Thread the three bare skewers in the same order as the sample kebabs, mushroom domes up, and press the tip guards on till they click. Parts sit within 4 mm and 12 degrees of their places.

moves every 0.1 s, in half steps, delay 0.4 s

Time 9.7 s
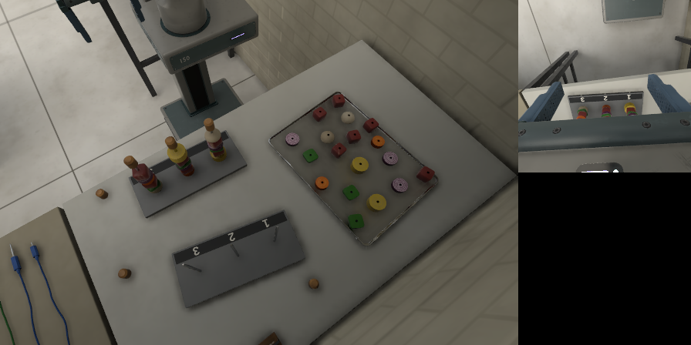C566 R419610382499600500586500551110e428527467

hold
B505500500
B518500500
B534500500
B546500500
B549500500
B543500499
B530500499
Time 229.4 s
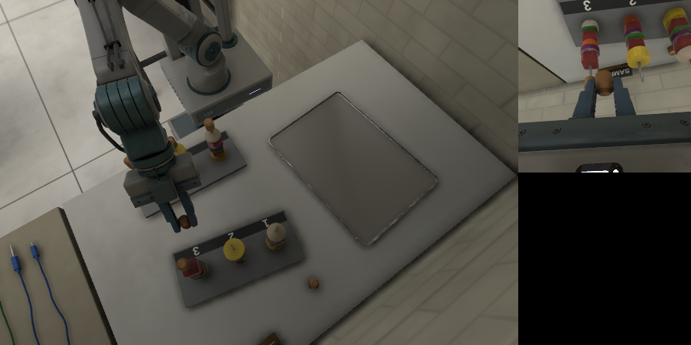C566 R466630276521580444594500535021e423585394

R521500491
R508500498500498500500
hold
hold
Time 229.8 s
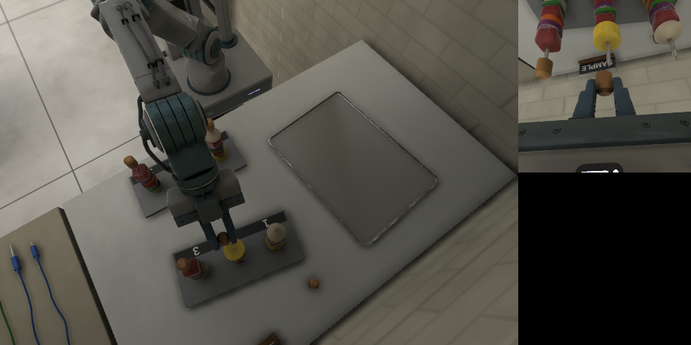C566 R483629269522580444593500536021e432590382

R498510499
R498520499
R498524499
R500522500
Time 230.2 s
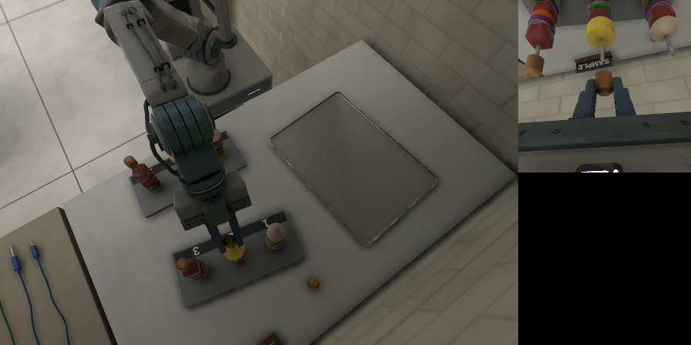C566 R484629268522580444593500536021e433591380

R500520500
R500518500
R500516500
R500516500
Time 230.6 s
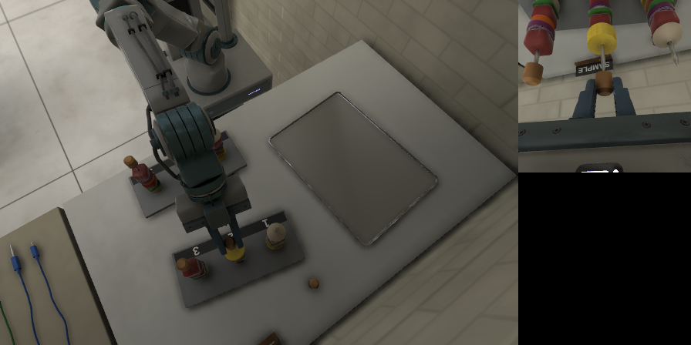C566 R484633268522580444593500537021e433592380

R501518498
R502516497
R502520497
R501524494502500501500
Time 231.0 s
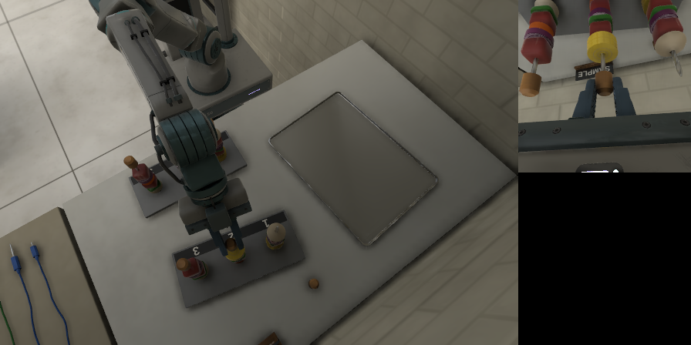C566 R484637268522580444593500537021e432592380

R501524494
hold
R502512497
R500504500
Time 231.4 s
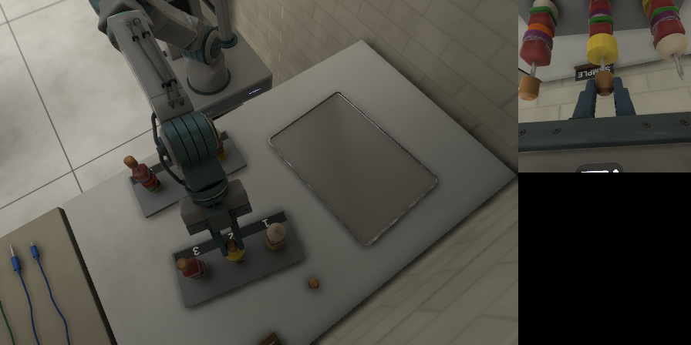C566 R484638268522579443593500536021e432592380

R500502500
hold
hold
R500500500500500500509
hold
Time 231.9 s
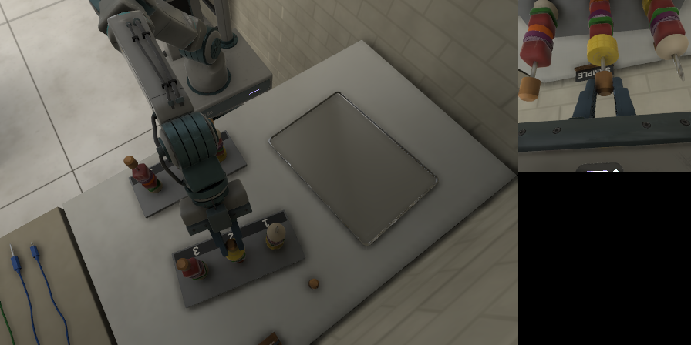C566 R484638268522580444593500536021e432592380

R500496500
R500492500500500500509
hold
R500494500499500502509
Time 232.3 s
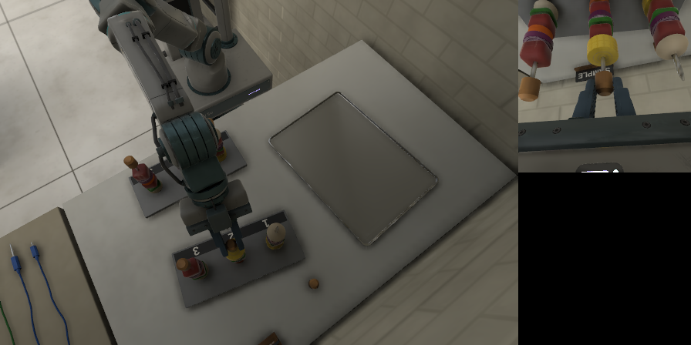C566 R484638268522580444593500536021e432592380

hold
hold
R500496500498500499518
hold
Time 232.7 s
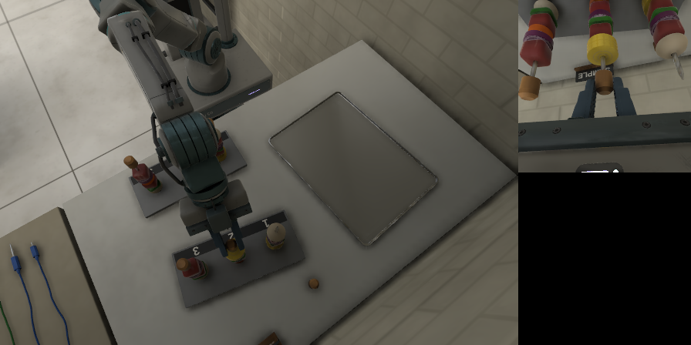C566 R484638267522580444593500536022e433592380

R499498502
R498486503
R501468507
R519446504500502500500
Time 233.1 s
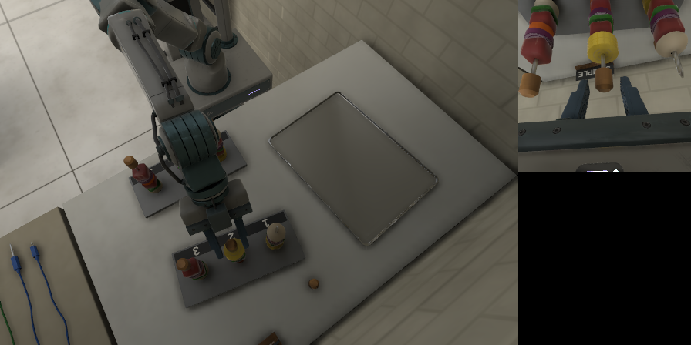C566 R484637267522580444593500536040e433591380

R541438496500504500500
R571464484500512500500
R588498478500520500496e573524458
R597524474500526500500e583532457
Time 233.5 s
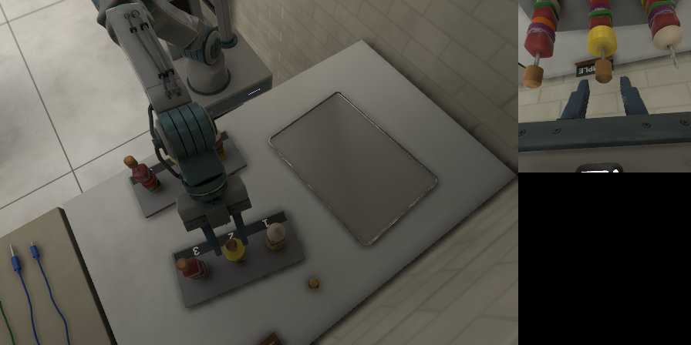C566 R485632268522580443593500536040e433591381

R592538475500532500500e591536459
R586552477500534500500
R581562478498534499500
R571572480498532499500
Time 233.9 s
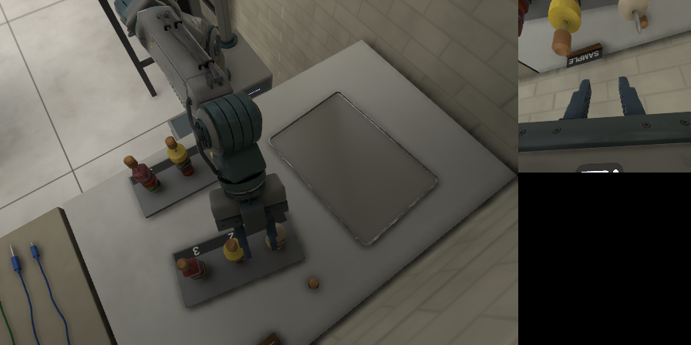C566 R500627265515580442597500526036e445593375

R563578485500530500500
R551586487500528500500
R538588489497524501500
R522570494499514502500
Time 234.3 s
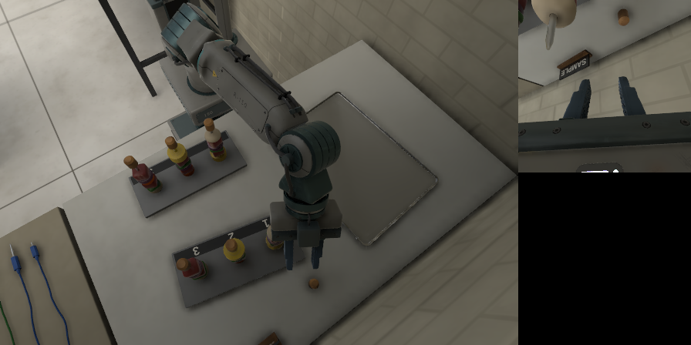C566 R518639260501580440600500501036e465602367

R511546497500506500500
R504522500
hold
hold
